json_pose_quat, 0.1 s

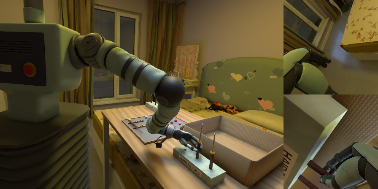R 67 -650 859, -77 -60 -22, 62 -78 -1, 4, tips 13 30 104, 18 46 105, 3 47 105. L 447 399 1104, 0 0 -100, -100 0 0, 81, tips 13 10 103, 18 -89 104, 3 -90 105. Base. Camera -513 -500 1209, 96 15 -23, 17 -98 5
{"right": {"position": [0.067, -0.650, 0.859], "rotation": [0.201, 0.736, 0.259, -0.592], "gripper": 0.004, "thumb": [0.013, 0.030, 0.104], "index": [0.018, 0.046, 0.105], "middle": [0.003, 0.047, 0.105]}, "left": {"position": [0.447, 0.399, 1.104], "rotation": [0.001, 0.707, -0.707, -0.001], "gripper": 0.081, "thumb": [0.013, 0.010, 0.103], "index": [0.018, -0.089, 0.104], "middle": [0.003, -0.090, 0.105]}, "base": [0.000, 0.000, 0.000]}

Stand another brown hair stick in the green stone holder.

{"right": {"position": [0.067, -0.649, 0.854], "gripper": 0.000, "thumb": [0.013, 0.040, 0.101], "index": [0.017, 0.039, 0.103], "middle": [0.004, 0.044, 0.104]}, "left": {"position": [0.446, 0.399, 1.104], "rotation": [0.001, 0.707, -0.707, 0.000]}}
